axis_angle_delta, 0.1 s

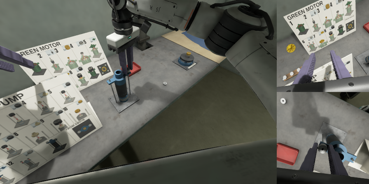R 527 -22 216, 0 1 -100, -71 71 1, 30. L 455 314 333, 57 9 -82, 15 -99 0, 43. Base. Camera 144 -12 528, 60 -10 -79, -16 -99 0

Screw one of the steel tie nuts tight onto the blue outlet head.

right position: 0.0 0.0 0.0; rotation: 0.02 0.01 1.00 0.2; gripper: 0.0
left position: 0.0 0.0 0.0
base: 0.0 0.0 0.0
